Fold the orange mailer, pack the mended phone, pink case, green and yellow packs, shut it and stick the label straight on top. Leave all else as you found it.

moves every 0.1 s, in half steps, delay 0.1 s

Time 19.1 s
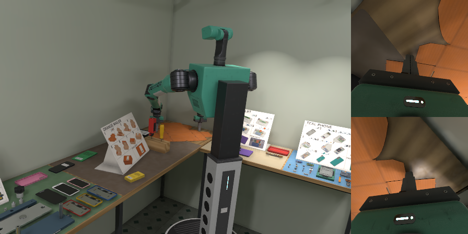C515 R568692879500600500595500530000e629585830 L471692851501600499596499530000e468591769

R498504495
hold
hold
Re487500501
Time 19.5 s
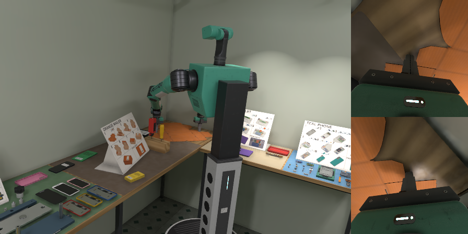C515 R568694879500600500595500530000e628586830 L471694852500600500596500529000e470593770

Re479486505
Re472476506
Re467474507
R497502497e466474504
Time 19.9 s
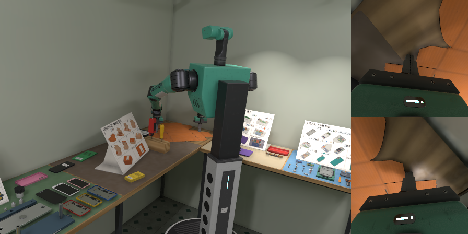C515 R569694879500600500595500530000e624581832 L471694852500600500596500529000e470593770

Re464478503
Re461476502
hold
Re484500498
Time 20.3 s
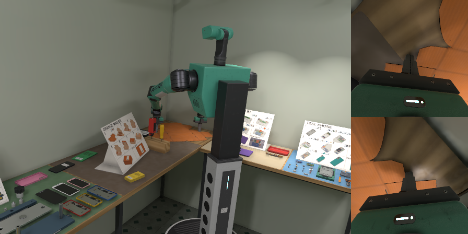C515 R569694879500600500595500530000e618575833 L471694852500600500596500529000e470593770

hold
hold
R496502500501502498500 L507504503500502504500
R493502506502504494500 L516504508500504506500
